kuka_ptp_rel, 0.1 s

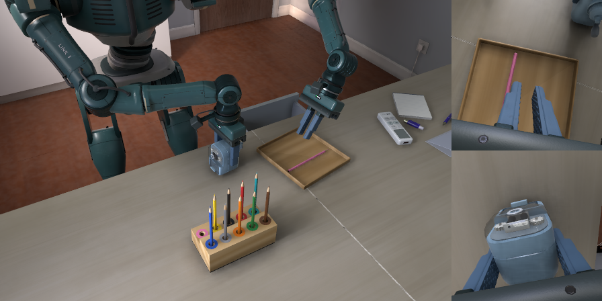R joints 54 -16 -81 64 -129 91 156, 373 163 45, -1 -1 -100, -98 -19 1, 61. L joints 79 76 -106 90 120 -55 100, 428 376 94, 10 -48 -87, -98 -21 0, 16. Torso joints 404. Base. Camera 1124 -171 762, -70 31 -65, 40 92 0

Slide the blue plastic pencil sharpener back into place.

R: PTP_REL {A1 0.00, A2 -0.03, A3 0.00, A4 -0.08, A5 0.01, A6 -0.02, A7 -0.04}
R: GRIP(84.0)
L: PTP_REL {A1 -0.02, A2 -0.04, A3 0.00, A4 -0.06, A5 0.03, A6 -0.01, A7 -0.03}
